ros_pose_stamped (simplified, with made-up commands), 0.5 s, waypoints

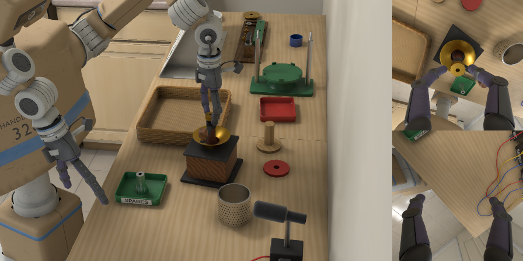R 349 -150 200, 27 11 -96, 94 -26 24, 126, tips 0 -74 146, 0 74 147. L 419 273 186, 0 0 -100, 76 -65 0, 41, tips 0 29 145, 0 -29 147. Base. Camera 1130 -925 1025, -45 71 -54, 86 52 -3
right_pose: {position: {x: 0.3488, y: -0.1503, z: 0.1998}, orientation: {x: 0.780, y: 0.608, z: 0.141, w: 0.042}}
right_gripper: {position: 0.1261}
right_thumb: {thumb_x: 0.0000, thumb_y: -0.0744, thumb_z: 0.1461}
right_index: {index_x: 0.0000, index_y: 0.0737, index_z: 0.1467}
left_pose: {position: {x: 0.4190, y: 0.2730, z: 0.1856}, orientation: {x: -0.909, y: -0.417, z: 0.000, w: 0.000}}
left_gripper: {position: 0.0412}
left_thumb: {thumb_x: 0.0000, thumb_y: 0.0291, thumb_z: 0.1455}
left_index: {index_x: 0.0000, index_y: -0.0287, index_z: 0.1465}
base: {forward: 0.0000, left: 0.0000, turn_left: 0.000}

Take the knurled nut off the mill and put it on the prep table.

right_pose: {position: {x: 0.3487, y: -0.1503, z: 0.2002}, orientation: {x: 0.780, y: 0.608, z: 0.141, w: 0.042}}
left_pose: {position: {x: 0.4188, y: 0.2738, z: 0.1857}, orientation: {x: -0.995, y: 0.101, z: 0.001, w: 0.001}}
left_gripper: {position: 0.0293}
left_thumb: {thumb_x: 0.0000, thumb_y: 0.0244, thumb_z: 0.1455}
left_index: {index_x: 0.0000, index_y: -0.0237, index_z: 0.1465}
